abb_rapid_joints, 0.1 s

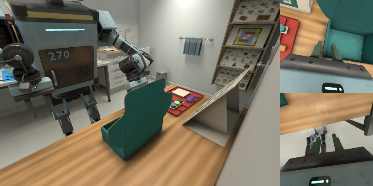R joints 83 55 -76 138 77 -96 81, 312 -209 157, -1 0 -100, 1 -100 0, 38. L joints 59 40 -61 120 25 -88 64, 487 173 107, 57 0 -82, -1 -100 -1, 32. Torso joints 479. Base. Camera 854 -231 442, -63 63 -45, 71 71 1
T_ROB_R: MoveAbsJ [83.0,54.6,-76.3,138.0,77.1,-96.1,80.7], vmax, fine, tool0;
T_ROB_R: g_MoveTo 38.4;
T_ROB_L: MoveAbsJ [59.3,39.7,-61.5,120.3,25.1,-88.1,64.3], vmax, fine, tool0;
T_ROB_L: g_MoveTo 32.5;
Set_torso [478.7];
Set_base [0.0,0.0,0.0];

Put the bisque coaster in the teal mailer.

T_ROB_R: MoveAbsJ [83.0,54.4,-76.4,137.8,77.2,-96.2,80.8], vmax, fine, tool0;
T_ROB_L: MoveAbsJ [60.5,44.7,-59.8,121.7,30.8,-86.5,62.8], vmax, fine, tool0;
Set_base [0.1,0.0,0.0];
